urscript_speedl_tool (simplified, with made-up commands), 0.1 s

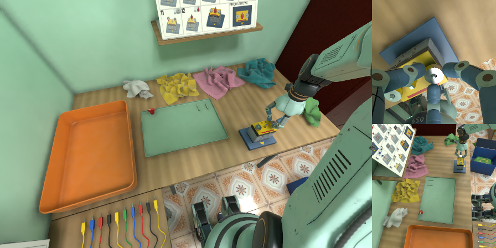R 378 512 363, 0 100 0, 70 0 -72, 25, tips 0 -20 146, 18 11 146, -18 10 146. Base. Camera 633, 0 83 56, 100 0 0

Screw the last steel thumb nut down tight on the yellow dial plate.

speedl(in_tool([-0.003, 0.002, 0.001, 0.01, 0.03, -2.06]), a=5)
rq_move(208)
set_thumb([0.000, 0.000, 0.000])
set_index([0.000, 0.000, 0.000])
set_middle([0.000, 0.000, 0.000])
set_base([0.000, 0.000, 0.00])
